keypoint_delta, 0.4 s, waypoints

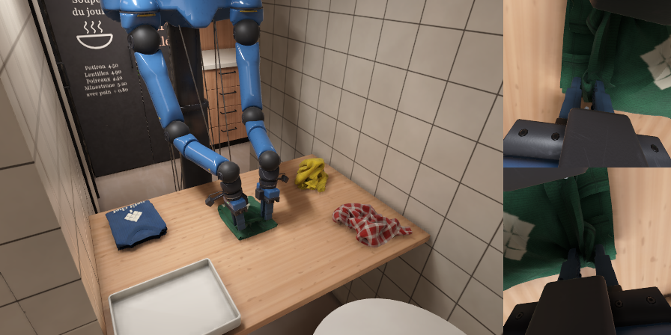R -38 792 897, 16 98 -7, 47 -14 -87, 24. L 65 791 952, -3 98 -17, -48 14 87, 19. Base. Camera 829, 1 52 86, 100 -1 0

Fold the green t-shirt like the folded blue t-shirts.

R507502486499500504503499496 L507501486498502505504499494 B500500500
